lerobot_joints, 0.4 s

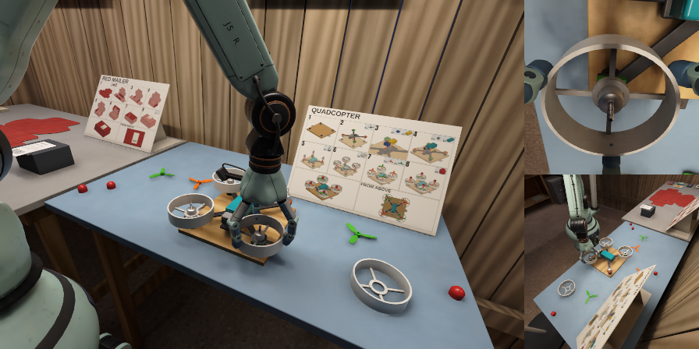R joints 42 20 122 13 31 -25, 273 -273 69, 0 0 -100, 89 -46 0, 99, tips 0 -58 146, 49 28 146, -49 28 147. Torso joints 218. Base. Camera -109 -419 406, 83 33 -45, 40 -92 7
{"j1.pos": 42.5, "j2.pos": 19.5, "j3.pos": 122.4, "j4.pos": 12.8, "j5.pos": 31.1, "j6.pos": -25.3, "grip.pos": 69, "thumb_x.pos": 0.0, "thumb_y.pos": -58.5, "thumb_z.pos": 146.2, "index_x.pos": 49.3, "index_y.pos": 27.9, "index_z.pos": 146.3, "middle_x.pos": -49.5, "middle_y.pos": 28.2, "middle_z.pos": 146.6, "t1.pos": 218.3, "forward.pos": 0.0, "left.pos": 0.0, "turn_left.pos": 0.0}

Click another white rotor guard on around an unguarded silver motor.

{"j1.pos": 42.5, "j2.pos": 18.9, "j3.pos": 122.3, "j4.pos": 12.5, "j5.pos": 32.0, "j6.pos": -25.0, "grip.pos": 59, "thumb_x.pos": 0.0, "thumb_y.pos": -40.9, "thumb_z.pos": 145.5, "index_x.pos": 27.6, "index_y.pos": 15.4, "index_z.pos": 144.3, "middle_x.pos": -26.4, "middle_y.pos": 15.3, "middle_z.pos": 144.6, "t1.pos": 218.3, "forward.pos": -0.1, "left.pos": -0.2, "turn_left.pos": 0.0}
